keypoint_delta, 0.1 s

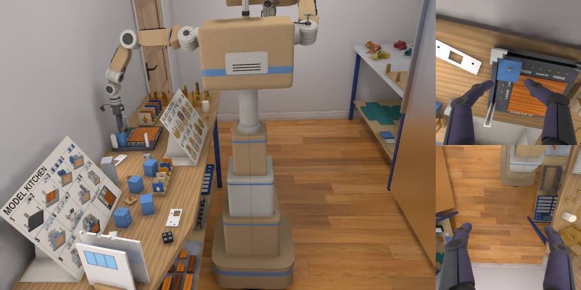R 266 561 2072, 0 100 0, -100 0 9, 126, tips 0 -74 146, 0 74 147. L -596 833 1754, -2 100 -2, -16 1 99, 54, tips 0 36 146, 0 -35 146. Base. Camera 959, -3 49 87, 100 7 0

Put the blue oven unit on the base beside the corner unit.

R500500500 L519493498482499501526500502t500503499i500497500 B500500500
